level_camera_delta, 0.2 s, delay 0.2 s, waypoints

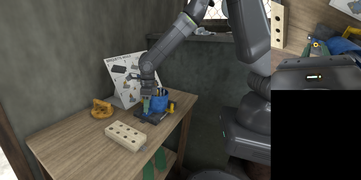R 53 352 582, 0 100 0, 21 0 98, 36. Camera 418, 0 41 91, 100 0 0

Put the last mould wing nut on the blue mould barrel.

R501507501500500500490
